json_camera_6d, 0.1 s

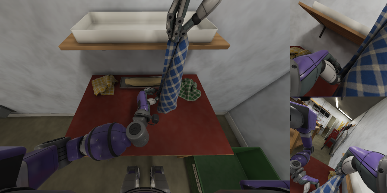R 78 -152 245, -35 53 78, -93 -26 -25, 0, tips 10 43 125, 18 49 125, 3 53 128, -13 47 122. L 55 -16 480, 70 -30 65, 59 75 -29, 14, tips 15 -32 124, 21 -60 126, 4 -62 125, -12 -62 121. Base. Head 0 54. Camera 568, 0 -58 -81
{"right": {"position": [0.078, -0.152, 0.245], "rotation": [-0.072, 0.810, -0.582, -0.934, -0.260, -0.245], "gripper": 0.000, "thumb": [0.010, 0.043, 0.125], "index": [0.018, 0.049, 0.125], "middle": [0.003, 0.053, 0.128], "ring": [-0.013, 0.047, 0.122]}, "left": {"position": [0.055, -0.016, 0.480], "rotation": [0.404, -0.588, -0.700, 0.592, 0.752, -0.290], "gripper": 0.014, "thumb": [0.015, -0.032, 0.124], "index": [0.021, -0.060, 0.126], "middle": [0.004, -0.062, 0.125], "ring": [-0.012, -0.062, 0.121]}, "base": [0.000, 0.000, 0.000], "head": [-0.001, 0.949]}

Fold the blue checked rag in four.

{"right": {"position": [0.078, -0.152, 0.245], "rotation": [-0.072, 0.810, -0.582, -0.934, -0.259, -0.246], "gripper": 0.000, "thumb": [0.017, 0.069, 0.114], "index": [0.020, 0.034, 0.119], "middle": [0.005, 0.042, 0.122], "ring": [-0.013, 0.047, 0.122]}, "left": {"position": [0.056, -0.016, 0.480], "rotation": [0.404, -0.588, -0.700, 0.592, 0.752, -0.290], "gripper": 0.005, "thumb": [0.015, -0.036, 0.124], "index": [0.021, -0.054, 0.126], "middle": [0.004, -0.057, 0.125], "ring": [-0.012, -0.057, 0.121]}, "base": [0.000, 0.000, 0.000], "head": [-0.002, 0.947]}
